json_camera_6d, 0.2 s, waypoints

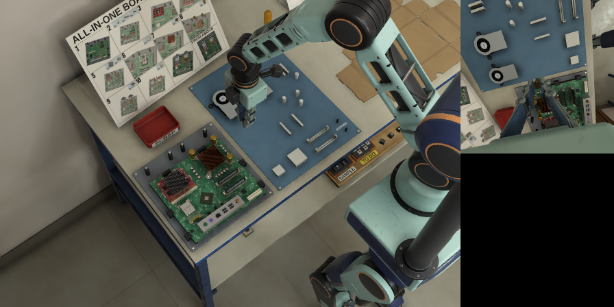R 39 -94 1631, 1 46 89, 61 70 -37, 15. Base. Camera 1521, -2 -47 -88
{"arm": {"position": [0.039, -0.094, 1.631], "rotation": [0.794, -0.544, 0.270, 0.607, 0.701, -0.374], "gripper": 0.015}, "base": [0.000, 0.000, 0.000]}

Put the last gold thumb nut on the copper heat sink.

{"arm": {"position": [0.009, -0.059, 1.613], "rotation": [0.213, -0.863, 0.459, 0.977, 0.187, -0.104], "gripper": 0.000}, "base": [0.000, 0.000, 0.000]}
